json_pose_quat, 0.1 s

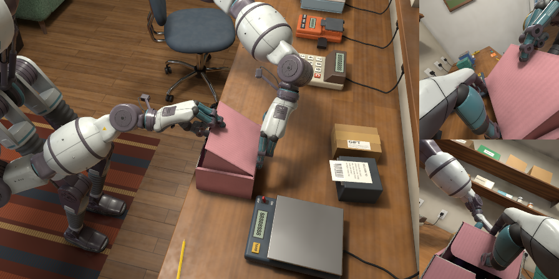R 620 -21 917, 76 21 -62, 63 3 78, 25, tips 21 26 153, 22 89 155, 9 54 89. L 772 -5 853, -13 -11 -98, -6 99 -11, 65, tips 21 0 153, 21 -116 155, 9 -54 93. Base. Camera 835 -764 1743, -19 63 -75, 96 29 0
{"right": {"position": [0.620, -0.021, 0.917], "rotation": [0.239, 0.590, 0.678, 0.366], "gripper": 0.025, "thumb": [0.021, 0.026, 0.153], "index": [0.022, 0.089, 0.155], "middle": [0.009, 0.054, 0.089]}, "left": {"position": [0.772, -0.005, 0.853], "rotation": [0.068, 0.027, -0.996, 0.055], "gripper": 0.065, "thumb": [0.021, 0.000, 0.153], "index": [0.021, -0.116, 0.155], "middle": [0.009, -0.054, 0.093]}, "base": [0.000, 0.000, 0.000]}

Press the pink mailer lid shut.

{"right": {"position": [0.618, -0.020, 0.909], "rotation": [0.253, 0.583, 0.672, 0.381], "gripper": 0.024, "thumb": [0.021, 0.027, 0.153], "index": [0.022, 0.086, 0.155], "middle": [0.009, 0.054, 0.088]}, "left": {"position": [0.771, -0.005, 0.853], "gripper": 0.066, "thumb": [0.022, 0.000, 0.153]}}
